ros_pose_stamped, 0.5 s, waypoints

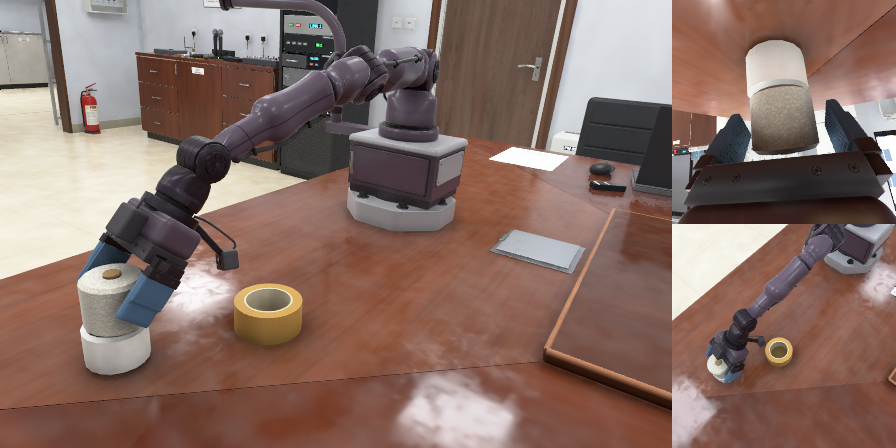R 698 -6 86, 63 -11 -77, 17 99 0, 93. Camera 967 458 374, -78 -51 -36, -56 82 6
pose: {position: {x: 0.6979, y: -0.0056, z: 0.0864}, orientation: {x: 0.080, y: 0.936, z: -0.031, w: 0.341}}
gripper: {position: 0.0926}

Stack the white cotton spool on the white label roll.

pose: {position: {x: 0.6886, y: -0.0045, z: 0.1036}, orientation: {x: 0.080, y: 0.936, z: -0.031, w: 0.341}}
gripper: {position: 0.0940}
